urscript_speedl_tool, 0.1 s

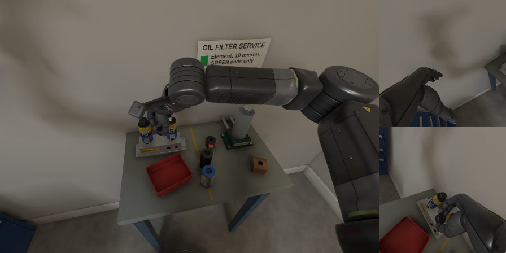R -80 344 336, 0 100 -1, -66 1 75, 20, tips 15 29 124, 24 65 125, 6 65 125, -10 43 56, -22 42 51. L -448 121 244, 0 100 0, 21 0 -98, 96, tips 15 12 123, 21 -106 124, 4 -106 125, -13 -107 122, -28 -104 102. Base. Head -12 38. Camera 1308, 2 70 71, 100 -3 0

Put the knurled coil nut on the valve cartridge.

speedl(in_tool([-0.139, 0.060, -0.049, 0.02, -0.03, -0.59]), a=5) # right
rq_move(240) # right
set_thumb([0.000, 0.000, 0.000]) # right
set_index([0.000, 0.000, 0.000]) # right
set_middle([0.000, 0.000, 0.000]) # right
set_ring([0.000, 0.000, 0.000]) # right
set_little([0.000, 0.000, 0.000]) # right
speedl(in_tool([0.000, 0.000, 0.000, 0.00, 0.00, 0.00]), a=5) # left
rq_move(0) # left
set_thumb([0.000, 0.000, 0.000]) # left
set_index([0.000, 0.000, 0.000]) # left
set_middle([0.000, 0.000, 0.000]) # left
set_ring([0.000, 0.000, 0.000]) # left
set_little([0.000, 0.000, 0.000]) # left
set_base([0.000, 0.000, 0.00])
set_head([0.00, 0.00])
